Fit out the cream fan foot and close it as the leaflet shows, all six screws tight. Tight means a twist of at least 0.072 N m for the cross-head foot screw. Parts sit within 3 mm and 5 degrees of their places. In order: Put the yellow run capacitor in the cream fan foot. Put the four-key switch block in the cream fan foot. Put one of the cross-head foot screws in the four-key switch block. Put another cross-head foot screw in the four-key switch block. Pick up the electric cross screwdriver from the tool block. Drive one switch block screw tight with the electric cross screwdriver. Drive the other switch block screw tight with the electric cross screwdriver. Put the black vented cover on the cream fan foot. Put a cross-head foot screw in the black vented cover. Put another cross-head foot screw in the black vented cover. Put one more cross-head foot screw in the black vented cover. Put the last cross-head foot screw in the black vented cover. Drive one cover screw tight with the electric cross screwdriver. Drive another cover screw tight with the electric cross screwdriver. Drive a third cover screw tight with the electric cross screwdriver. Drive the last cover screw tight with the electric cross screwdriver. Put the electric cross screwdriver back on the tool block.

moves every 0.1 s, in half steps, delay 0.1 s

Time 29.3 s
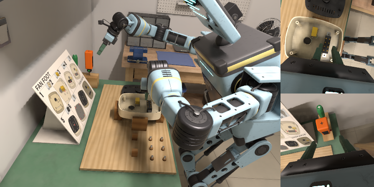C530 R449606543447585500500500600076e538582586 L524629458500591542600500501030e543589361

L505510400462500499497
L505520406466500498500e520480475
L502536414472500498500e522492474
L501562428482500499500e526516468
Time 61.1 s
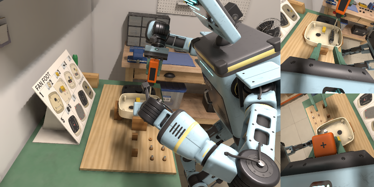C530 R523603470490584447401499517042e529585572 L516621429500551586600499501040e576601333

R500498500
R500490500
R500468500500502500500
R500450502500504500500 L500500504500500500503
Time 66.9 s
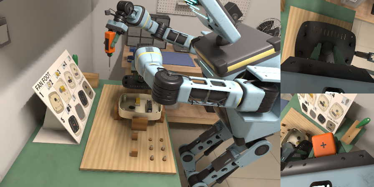C530 R465589521465584458422500563042e538580585 L512627499502590543600497501039e529582404

L504502396500502494500
L503502398498500494500
L503506400498500496500
L503510408500502496500
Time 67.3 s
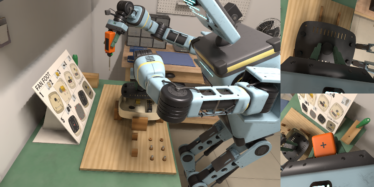C530 R465588521465584458422500563042e538580585 L513627477506590543600493501039e532584383

L503520432500502496500
L501526456
L502520478
L500508494
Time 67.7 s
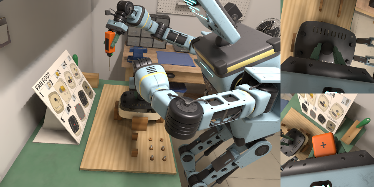C530 R465589521465584458422500563042e538580585 L513632464508590543600492500039e537588369

hold
hold
hold
L498506498
L498510498498500500500
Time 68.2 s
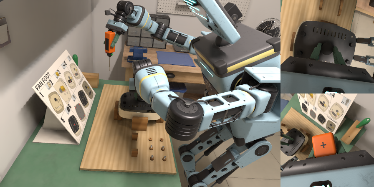C530 R465589521465584458422500563042e538580585 L513632464508590543600492500039e538588369

L498510498
hold
L498502500
L496502500
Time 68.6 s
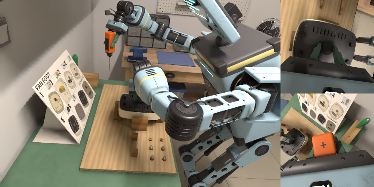C530 R465589521465584458422500563042e538580585 L513634463508590542600491500039e538589369

L496504500500498504500
L498506500499498508500
L498506500501496510500
L498506500501496510500e505492492
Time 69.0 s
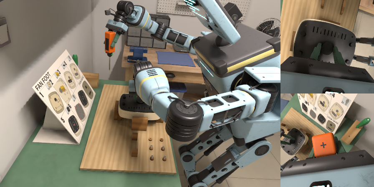C530 R465588521465584458422500563042e538580585 L512635463504591542600495501039e538589369

L500506498499500508500
L500504498498504504500
L500504498498506502500
L500504500500506500500
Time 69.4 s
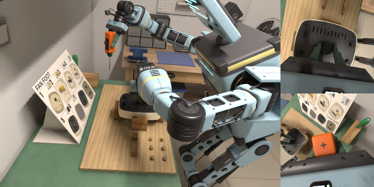C530 R465589521465584458422500563042e538580585 L512635463501590543600499500039e539588367

hold
L500502500500500500500
hold
L500502500500498500500
hold
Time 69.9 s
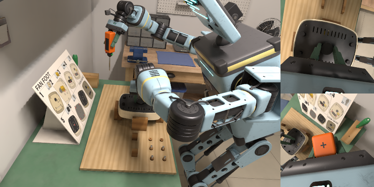C530 R465589521465584458422500563042e538580585 L512636463501591542600499499039e538588368

L500502500
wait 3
L500500500500500500513
hold
hold
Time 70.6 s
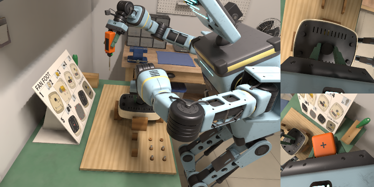C530 R465589521465584458422500563042e538580585 L512636463501591542600499500048e538588368

hold
L500496500
L500476498
L503456488498498502490
L511464455486498501500
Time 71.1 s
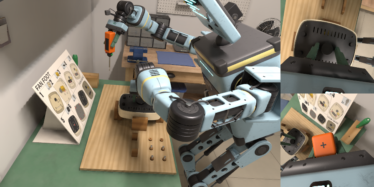C530 R465589521466584458422500563042e538580585 L512634463501591542600499500052e538588367

L520486419474500498488
L524500397468500498500
L524508391466500500492e529472458
L526516392468500500500e533478456
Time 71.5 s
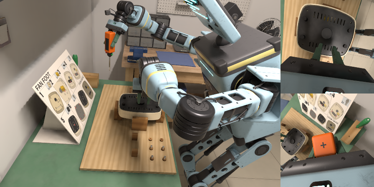C530 R465589521465584458422500563042e538580585 L516630448500596528600499500032e542581361

L526524396474500498500e540492449
L523538403484500499500
L523552411494500498500
L522556417
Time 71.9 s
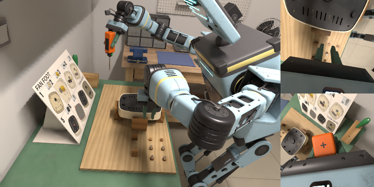C530 R465589521466584458422500563042e538580585 L521635426501600510600499501024e551580350

L520556423
L514550445
L508542469
R500500500 L503528486
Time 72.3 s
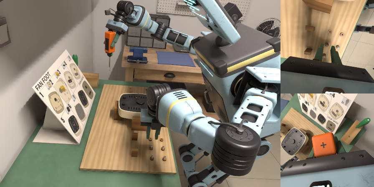C530 R465588521465584458422500563042e538580585 L525647410501600509600499501024e563586339

L500512496
hold
hold
L500514500e498498502
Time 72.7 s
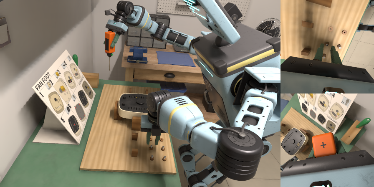C530 R465589521465584458422500563042e538580585 L525651408502600509600498500024e565588338

L500526500
L500528500
L502524500
L500512500
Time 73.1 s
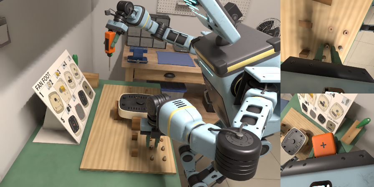C530 R465589521466584458422500563042e538580585 L525655408502600509600498501024e564589338

L500504500
hold
L500500500500498500476
hold
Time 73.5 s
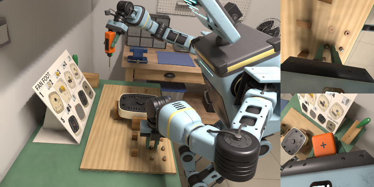C530 R465589521466584458422500563042e538580585 L525657409501600509600498501024e564590338

L502500500500500500500
hold
hold
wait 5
L500474504
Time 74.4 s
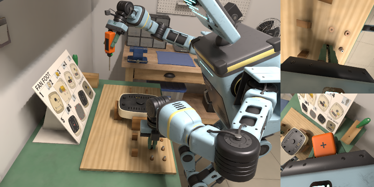C530 R465589521465584458422500563042e538580585 L525657409501600509600499501008e564590338

L495446514
L483430537
L474428558
L469426568e442458552
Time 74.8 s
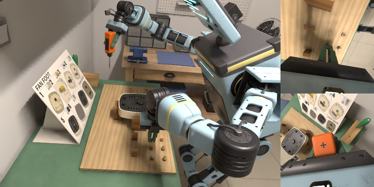C530 R465589521465584458422500563042e538580585 L524647412501600509600499501008e561586340

L467428568
L465438574
L462454581
L457474589
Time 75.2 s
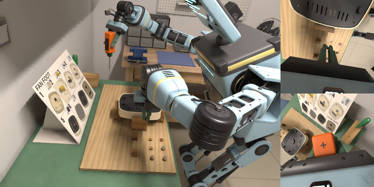C530 R465589521466584458422500563042e538580585 L516631430502600509600498501008e546577357

L455490593
L455500593
L455500593e459494591
L455500595
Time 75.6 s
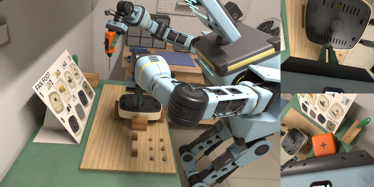C530 R465589521466584458422500563042e538580585 L507629447502600509600498501008e537577372

L455500595
L453500595
L456504587
L469518562500500504500
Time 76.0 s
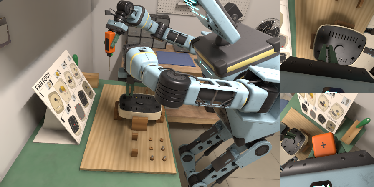C530 R465589521465584458422500563042e538580585 L497629468503600509600497501008e530576394

L486530529
L493526508
L498512498
hold
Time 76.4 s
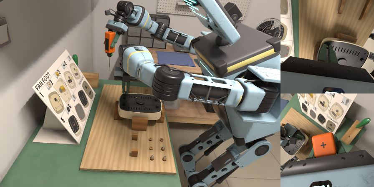C530 R465589521465584458422500563042e538580585 L493633477501600509600499501008e529579404

L500502500
hold
L500500500
hold
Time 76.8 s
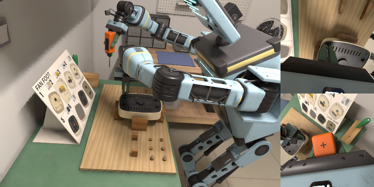C530 R465589521465584458422500563042e538580585 L493634477501600509600499501008e529579404

hold
L498500500
L498502500
L498504500
L500506500
L500506500
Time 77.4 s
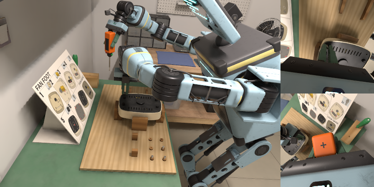C530 R465589521465584458422500563042e538580585 L492634477501600509600499501008e529579404

L500506500
L500504498
hold
hold
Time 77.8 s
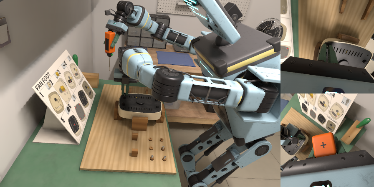C530 R465589521465584458422500563042e538580585 L492635477501600509600499501008e529580404

hold
L502506500
L502508500500500500512
L500506500
hold
